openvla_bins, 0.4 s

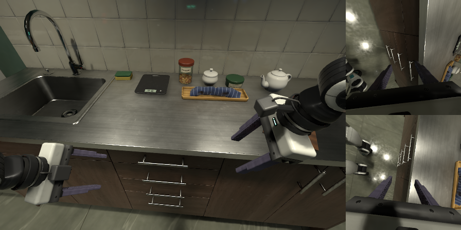R 179 101 417, -24 55 80, 9 -81 58, 80. L -235 177 492, 39 31 87, 7 -95 30, 80. Base. Head 5 40. Camera 1360, 0 -77 -64

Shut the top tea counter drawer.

done
